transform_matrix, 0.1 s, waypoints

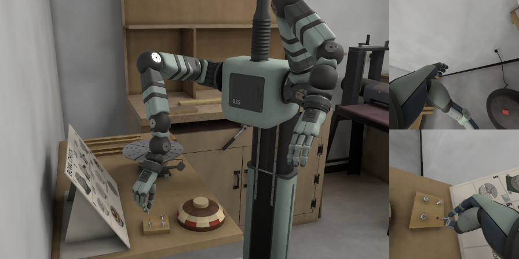R 537 -83 59, -3 -3 -100, 98 19 -3, 2, tips 13 28 104, 13 47 105, 5 37 58, -8 35 51. L 416 352 318, -1 1 -100, -98 -18 0, 81, tips 13 31 88, 18 -110 90, 4 -111 90, -11 -111 88. Base. Camera 1191 690 654, -71 -63 -32, -66 75 1
right matrix: -0.192 0.981 -0.026 0.537 0.981 0.191 -0.026 -0.083 -0.020 -0.031 -0.999 0.059; gripper: 0.002; thumb: 0.013 0.028 0.104; index: 0.013 0.047 0.105; middle: 0.005 0.037 0.058; ring: -0.008 0.035 0.051
left matrix: 0.179 -0.984 -0.006 0.416 -0.984 -0.179 0.005 0.352 -0.006 0.005 -1.000 0.318; gripper: 0.081; thumb: 0.013 0.031 0.088; index: 0.018 -0.110 0.090; middle: 0.004 -0.111 0.090; ring: -0.011 -0.111 0.088
base: 0.000 0.000 0.000

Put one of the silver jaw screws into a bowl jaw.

right matrix: -0.292 0.956 -0.018 0.526 0.956 0.291 -0.048 -0.109 -0.041 -0.031 -0.999 0.076; gripper: 0.000; thumb: 0.013 0.032 0.103; index: 0.014 0.044 0.104
left matrix: 0.171 -0.985 -0.003 0.416 -0.985 -0.171 0.005 0.353 -0.006 0.002 -1.000 0.318; index: 0.018 -0.111 0.090; middle: 0.004 -0.110 0.091
